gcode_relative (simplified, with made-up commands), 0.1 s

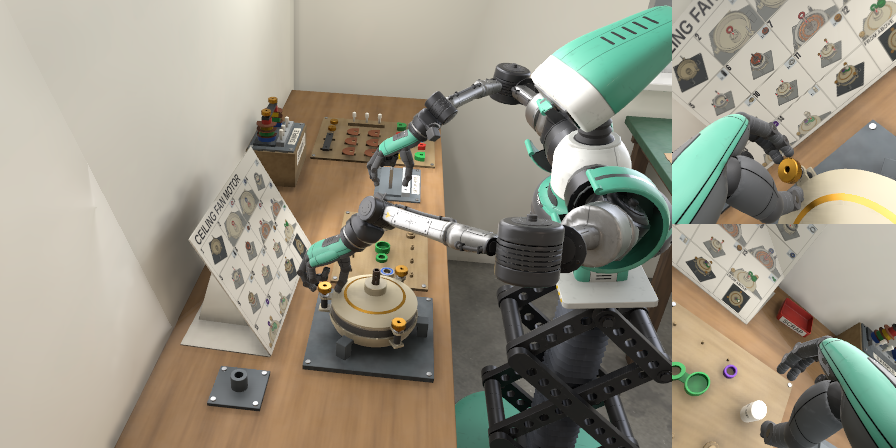R 448 -214 151, 0 1 -100, 100 1 0, 56, tips 15 11 124, 24 82 125, 7 82 126, -10 40 66, -21 39 60. L 565 185 106, -1 2 -100, -99 14 1, 34, tips 15 -22 124, 24 -71 125, 6 -72 125, -10 -41 64, -21 -39 59. Base. Camera 455 1283 926, 7 -85 -52, -99 -10 3

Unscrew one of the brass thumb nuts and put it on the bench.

T1 G91 G1 X0.0 Y0.0 Z0.0 A0.0 B0.0 C0.0 S56.1
T2 G91 G1 X0.0 Y0.0 Z0.4 A0.1 B0.1 C-8.5 S34.8
